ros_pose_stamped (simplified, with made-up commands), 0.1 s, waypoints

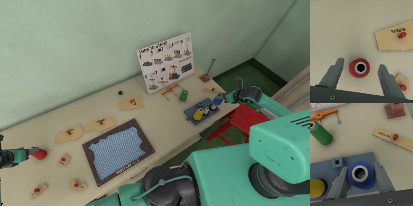R 542 -242 155, 58 24 -78, 38 -93 -1, 43. L 364 848 120, 53 -6 -85, -11 -99 0, 62. Base. Camera 51 298 913, 54 -13 -83, -16 -99 5
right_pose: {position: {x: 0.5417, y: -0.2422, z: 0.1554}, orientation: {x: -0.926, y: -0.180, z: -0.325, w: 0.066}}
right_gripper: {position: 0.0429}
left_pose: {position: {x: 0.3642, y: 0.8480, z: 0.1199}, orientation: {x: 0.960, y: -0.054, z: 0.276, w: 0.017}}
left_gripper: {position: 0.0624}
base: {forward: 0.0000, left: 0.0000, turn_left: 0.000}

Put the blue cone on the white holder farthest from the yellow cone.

right_pose: {position: {x: 0.5417, y: -0.2422, z: 0.1254}, orientation: {x: -0.926, y: -0.181, z: -0.325, w: 0.066}}
right_gripper: {position: 0.0364}
left_pose: {position: {x: 0.3691, y: 0.8472, z: 0.0949}, orientation: {x: 0.959, y: -0.057, z: 0.276, w: 0.015}}
base: {forward: 0.0002, left: 0.0001, turn_left: 0.000}
